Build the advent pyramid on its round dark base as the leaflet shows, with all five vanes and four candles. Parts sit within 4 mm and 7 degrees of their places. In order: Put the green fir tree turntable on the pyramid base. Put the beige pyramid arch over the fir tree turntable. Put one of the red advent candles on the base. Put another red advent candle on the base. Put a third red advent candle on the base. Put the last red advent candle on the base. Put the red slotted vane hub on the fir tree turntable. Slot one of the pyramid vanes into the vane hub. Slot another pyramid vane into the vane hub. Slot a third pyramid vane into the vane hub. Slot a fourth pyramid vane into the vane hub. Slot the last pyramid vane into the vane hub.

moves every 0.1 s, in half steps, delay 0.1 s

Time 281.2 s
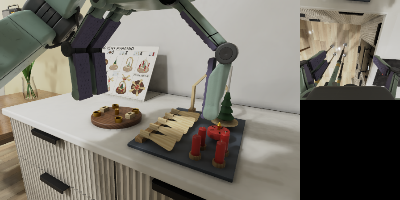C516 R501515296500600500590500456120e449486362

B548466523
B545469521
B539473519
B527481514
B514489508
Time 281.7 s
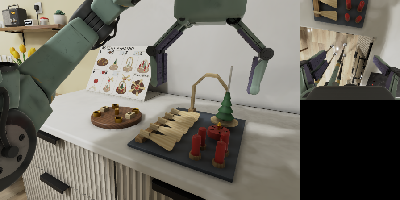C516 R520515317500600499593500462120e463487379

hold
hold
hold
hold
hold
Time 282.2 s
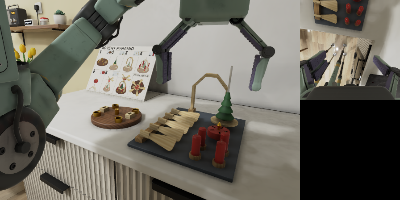C516 R521515318500600500593500463120e463487379

hold
hold
R507498512503500498460
R519496529508498498460
R536492555516496496460
R551488577521494493460
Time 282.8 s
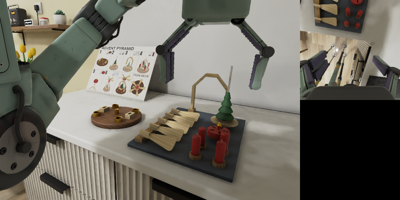C516 R523514322501600504593500464113e464486379

R560486594527492491460
R566484600529492490460
R568484604531494489460
R568484604531494489460
R567482607533492488466
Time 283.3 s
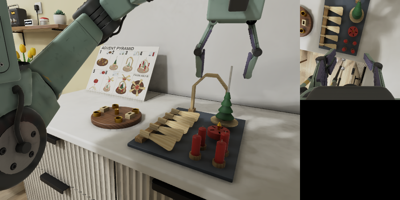C516 R538511345507597525595501469074e465484377

R567482607533492488500
R562484598531494489500
R556486588527494491500
R543488563521496493500
R527492540513498495500e511504499
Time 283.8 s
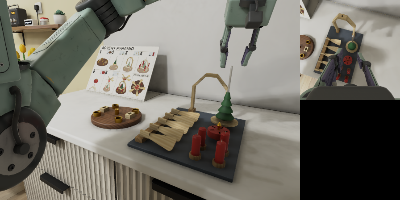C516 R556506373511585551597501477040e469480373

R513496518507500496500
hold
hold
R500500500
R501504502
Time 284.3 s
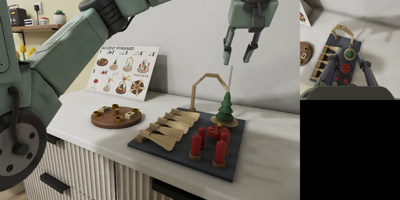C516 R559505376513583555597500477040e470481374

R503520510
R505540520
R505558529
R507566533
R507562533
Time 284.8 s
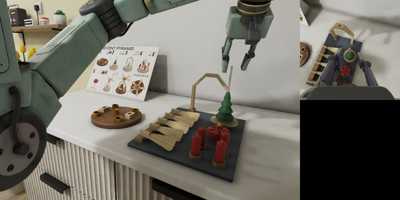C516 R560515381513583555597500477040e469486378

R506552531
R506540527
R504530519
R501516511
hold
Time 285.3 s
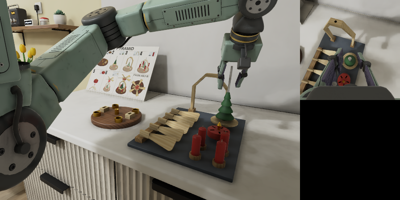C516 R561526388513583555597500477040e468491381

R500500500
hold
R502500499500500500460
hold
R500500500
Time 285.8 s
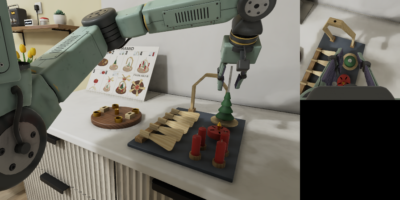C516 R561526388513583555597500477033e468491381

hold
hold
hold
hold
hold
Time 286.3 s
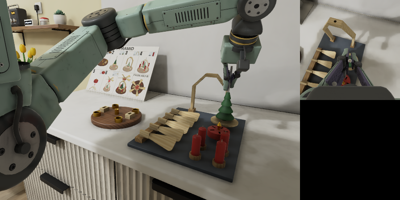C516 R561527388513583555597501477004e468491381

hold
hold
hold
R500492500
R500480500
R500462500
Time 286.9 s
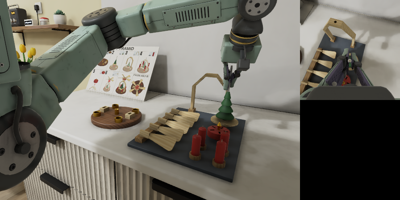C516 R561525388513583555597501477004e468490380

R497446499
R481444504501498497500
R460454511500494500500e470486501
R432470518500492500500e446492510
R410486524500492500500e424498516
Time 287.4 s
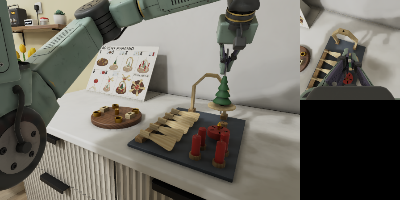C516 R553513390512582555598500480004e462486379

R394496528500490500500
R390500528498488501500
R388502529499488503500
R388502529499488503500
R383502529499488503500e400520502
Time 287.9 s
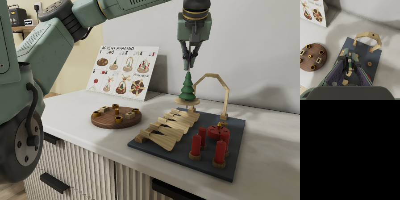C516 R524512398507582556599499489004e435487382

R385502528498488501500e402526498
R388502529498488501500e403524491
R386502530501488502500e402526485
R385502528501488502500e398512466
R388502529498488501500e399502452
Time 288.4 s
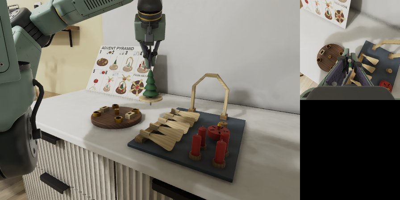C516 R494513405501582557600499499004e409493378

R390504528498490501500
R397508526498490501500e415514452
R420514520501492502500e429502448
R443518514501494502500e451502461
R472520507e474508483
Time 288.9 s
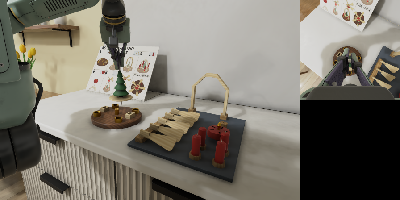C516 R470515411497582557600500506004e388495366

R489518504
R498510501
hold
hold
R499500503498500501500
R498502504498500504500
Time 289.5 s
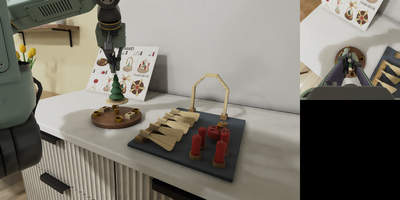C516 R469518411496582557600500507004e386496365

hold
R500504500
R500510500
R500520500
R500530500
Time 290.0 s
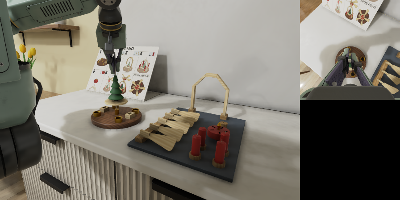C516 R469520412495583556600502507004e386497366

R499534498
R500522500
R500508500
hold
hold
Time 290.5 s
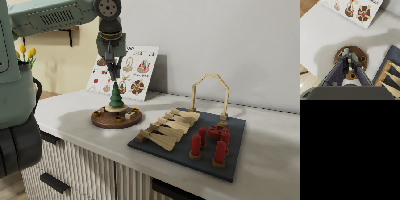C516 R469524412495582556600501507004e386499366

R500504500498500501534
hold
hold
hold
hold
hold
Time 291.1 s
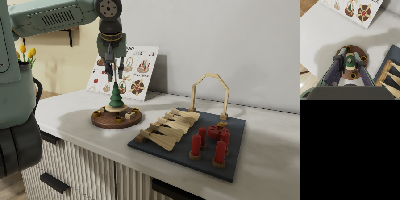C516 R469525412495583556600502507030e386499366

hold
hold
hold
hold
R501488493
R502476483
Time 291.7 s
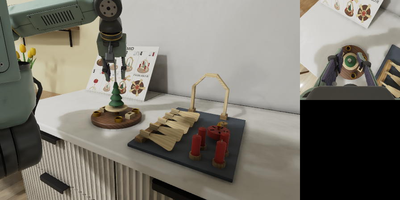C516 R469525412495583556600502507040e386499366

R503454469
R506438458
R519434448496496498500
R537446444493490495500
R565468445486482492500
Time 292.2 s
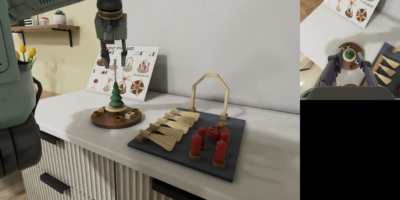C516 R473510400495584554599500510040e391488364

R589490445482478489500
R605502454479474487500e596454528
R610508470475470484500e603478540
R609510498474468483500e606498548
R612510524473466481500e605514551
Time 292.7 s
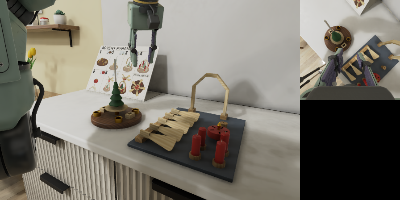C516 R500509391494594534593493536040e417479373

R610510541472466479500e605538555
R611512550472466479500e606542548
R612514556470466480500
R614512555472464479500
R612512556473464481500
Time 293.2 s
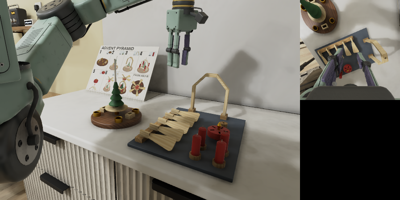C516 R529512403504600506575493566040e446487383

R609512555475466480500
R607512554475466480500
R597510549478470482500
R571510536486478487500
R542508522493486492500
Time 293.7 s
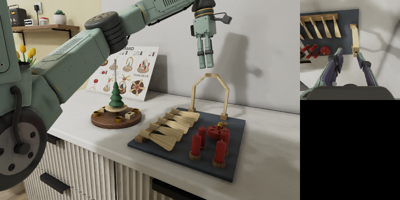C516 R555514415519597487553501584040e474494380

R519504512497492495500
hold
hold
hold
R501522502
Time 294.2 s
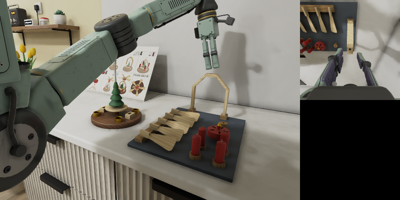C516 R557514416521597487550501586040e476494380

R501544502503500501500
R501550502
R500540500
R498522501
hold
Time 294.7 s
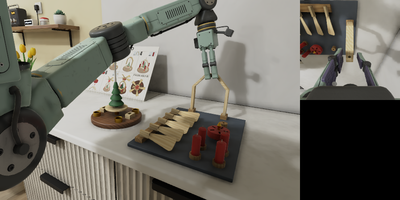C516 R557524417521597488550500586040e471499384

R500500500
hold
R500500500500502500460
R500500500
hold
hold
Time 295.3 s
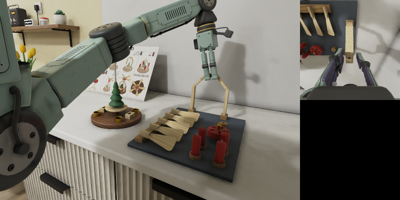C516 R557524417521597488551500586030e471499384

hold
hold
hold
hold
hold
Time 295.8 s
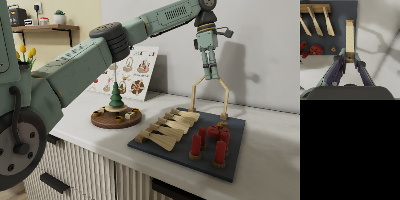C516 R557524417521597488551500586019e471499384

R500496500
R500488500
R500474500
R497462499
R488454500
R475452500
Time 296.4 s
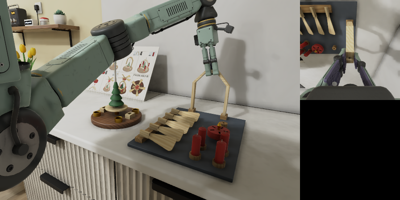C516 R557520417521597488551500586019e473497382

R446462503
R417470503
R395482505
R383486504
R380490504
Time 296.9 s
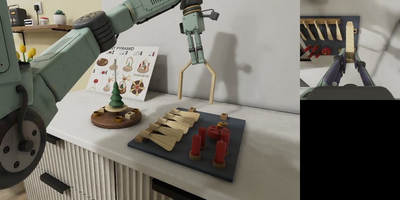C516 R537510417521597489551499586019e451492385

R380490504
R377490503
R376490504
R380490504
R383490504
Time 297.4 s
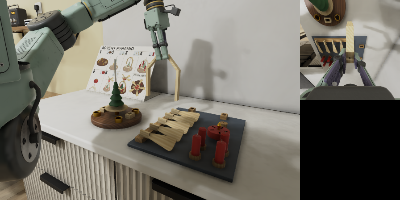C516 R505507418522597488551499586019e423493384

R386492505
R392492504
R406496496498500501500
R421498487
R441500473
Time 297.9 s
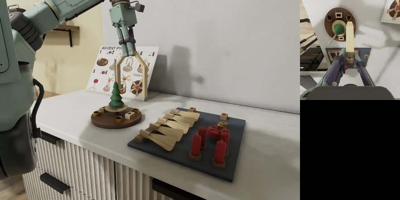C516 R478505418521597488551499586019e404496378

R458500466
R473500469e467496478
R486500480e479488480
R494500490e488492486
hold
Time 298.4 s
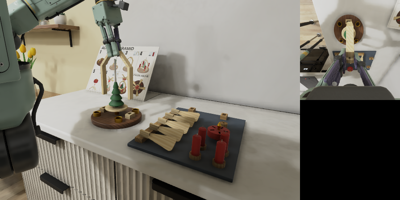C516 R469505412521597488551500586019e397496373

hold
R501506497
R499514494
R499524494
R499534498
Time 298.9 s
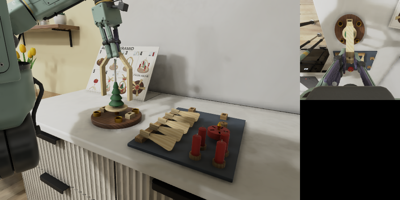C516 R469507410521597488551500586019e395497372

R500544500
R500548500500498500500
R500532500
hold
hold
